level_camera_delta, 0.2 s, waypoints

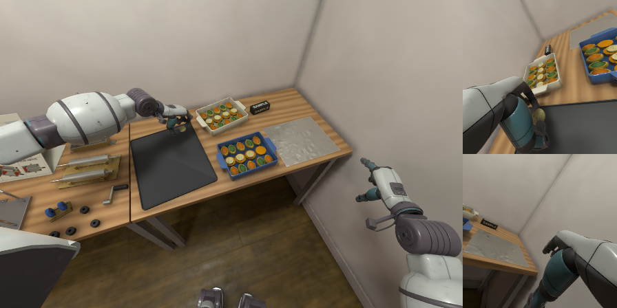R 480 583 316, 9 83 55, 14 -56 82, 86, tips 21 -14 152, 22 130 153, 9 54 93. L -241 636 623, 0 100 0, -60 0 -80, 17, tips 25 -32 133, 26 -83 135, 9 -55 83. Base. Head 9 53. Camera 1518, 0 80 60, 100 0 0

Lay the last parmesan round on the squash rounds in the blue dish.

R501500501500500500501t500500500i500500500m500500500 L555500488500483500485t500498499i500504499m500500499 B500500500 E497500
